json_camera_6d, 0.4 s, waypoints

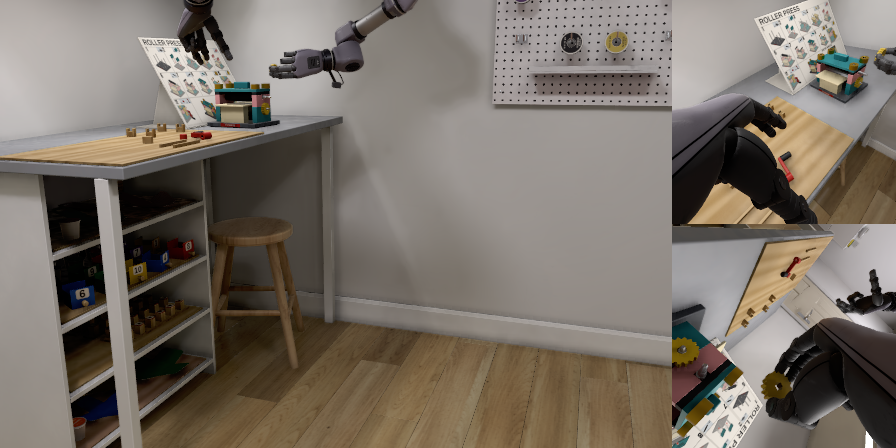R -176 -458 1946, -91 -9 41, -41 39 -83, 27, tips 15 25 124, 22 68 125, 5 66 125, -12 43 56, -28 40 51. L -290 -402 1571, 35 81 47, 67 14 -73, 96, tips 15 10 124, 26 -104 125, 5 -104 126, -11 -40 66, -27 -38 59. Base. Camera 998, -1 -97 -24
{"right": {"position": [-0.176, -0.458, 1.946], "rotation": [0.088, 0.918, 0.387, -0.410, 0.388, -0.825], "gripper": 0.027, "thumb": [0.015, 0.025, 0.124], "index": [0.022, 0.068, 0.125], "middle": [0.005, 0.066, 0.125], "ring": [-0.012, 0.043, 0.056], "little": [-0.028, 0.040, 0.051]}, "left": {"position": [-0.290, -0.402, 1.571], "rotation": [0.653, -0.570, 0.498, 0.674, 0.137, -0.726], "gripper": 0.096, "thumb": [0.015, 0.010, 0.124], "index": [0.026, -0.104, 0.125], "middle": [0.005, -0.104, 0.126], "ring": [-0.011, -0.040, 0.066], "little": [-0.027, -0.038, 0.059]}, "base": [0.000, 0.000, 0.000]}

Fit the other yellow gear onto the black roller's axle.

{"right": {"position": [-0.177, -0.457, 1.945], "rotation": [0.088, 0.918, 0.387, -0.412, 0.387, -0.825], "gripper": 0.012, "thumb": [0.016, 0.036, 0.122], "index": [0.022, 0.062, 0.124], "middle": [0.005, 0.062, 0.124], "ring": [-0.012, 0.043, 0.056], "little": [-0.027, 0.040, 0.051]}, "left": {"position": [-0.291, -0.402, 1.570], "rotation": [0.651, -0.572, 0.498, 0.675, 0.138, -0.724], "gripper": 0.096, "thumb": [0.015, 0.011, 0.123], "index": [0.026, -0.105, 0.125], "middle": [0.005, -0.103, 0.126], "ring": [-0.012, -0.040, 0.065], "little": [-0.027, -0.038, 0.059]}, "base": [-0.005, -0.014, -0.033]}
